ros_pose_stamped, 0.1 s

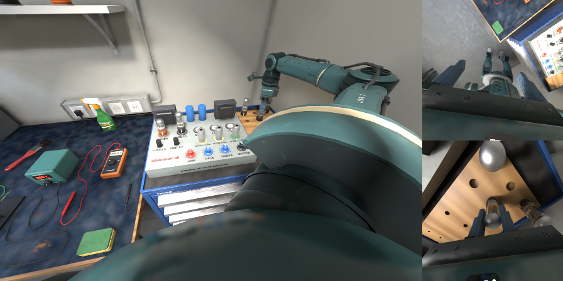R 284 -681 86, 0 -1 -100, 35 -94 1, 29. L 360 142 490, 0 0 -100, 0 -100 0, 110. Base. Head -49 44. Camera 82 -62 457, 46 -54 -70, -76 -65 0
right_pose: {position: {x: 0.2842, y: -0.6811, z: 0.0858}, orientation: {x: 0.984, y: 0.180, z: 0.000, w: 0.003}}
right_gripper: {position: 0.0286}
left_pose: {position: {x: 0.3596, y: 0.1424, z: 0.4903}, orientation: {x: 1.000, y: 0.001, z: 0.000, w: 0.000}}
left_gripper: {position: 0.1100}
base: {forward: 0.0000, left: 0.0000, turn_left: 0.000}
head: {pan: -0.863, tilt: 0.775}

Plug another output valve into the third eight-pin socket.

right_pose: {position: {x: 0.2843, y: -0.6811, z: 0.0902}, orientation: {x: 0.984, y: 0.180, z: 0.000, w: 0.003}}
right_gripper: {position: 0.0003}
base: {forward: -0.0002, left: 0.0000, turn_left: 0.000}
head: {pan: -0.860, tilt: 0.774}
